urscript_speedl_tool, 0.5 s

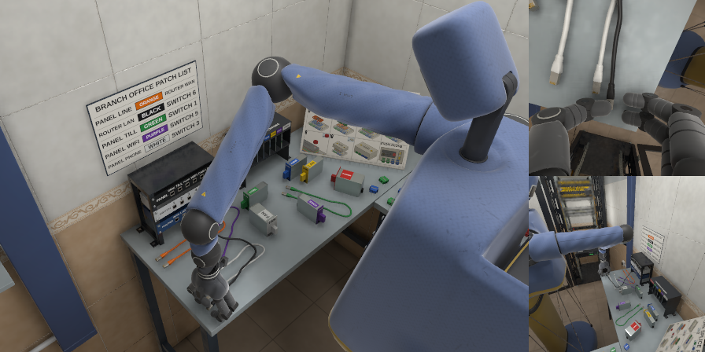R -146 1196 738, -1 100 1, 84 1 -54, 15, tips 0 -20 157, 15 18 160, -15 18 160. Base. Camera 1205, 0 67 74, 100 -1 0

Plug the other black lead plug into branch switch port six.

speedl(in_tool([0.052, 0.021, 0.003, 0.01, -0.01, -0.16]), a=5)
rq_move(228)
set_thumb([0.000, 0.001, 0.002])
set_index([0.000, 0.000, 0.000])
set_middle([0.000, 0.000, 0.000])
set_base([0.000, 0.000, 0.000])
